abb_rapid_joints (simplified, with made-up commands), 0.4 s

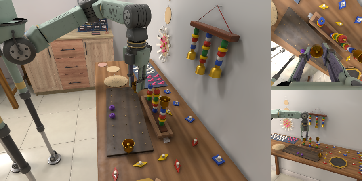R joints -28 110 86 100 69 91 -112, 682 -202 142, 0 0 -100, 64 -77 0, 33. Torso joints 527. Base. Camera 564 -737 468, 18 82 -54, 98 -21 1
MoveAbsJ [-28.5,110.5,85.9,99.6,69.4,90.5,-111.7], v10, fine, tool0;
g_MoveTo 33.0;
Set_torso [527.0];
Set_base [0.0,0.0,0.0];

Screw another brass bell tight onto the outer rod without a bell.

MoveAbsJ [-31.7,113.4,87.4,96.3,67.2,90.2,-156.3], v150, fine, tool0;
g_MoveTo 27.4;
Set_base [-0.1,-0.1,0.0];
